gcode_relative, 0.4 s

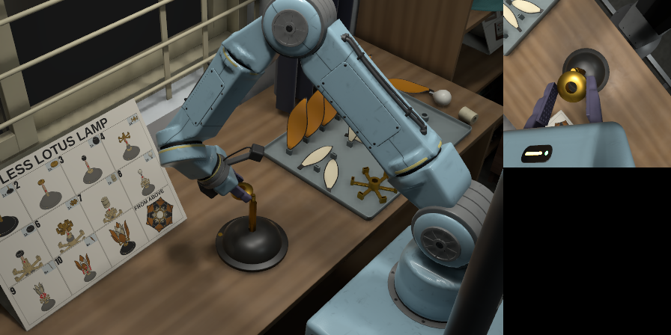R 456 79 183, -32 -53 -79, -87 49 2, 45. Base. Camera -205 781 1139, 50 -54 -67, -73 -69 2

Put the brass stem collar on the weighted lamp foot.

G91 G1 X-10.3 Y-17.1 Z-10.7 A-0.8 B0.3 C0.0 S35.4
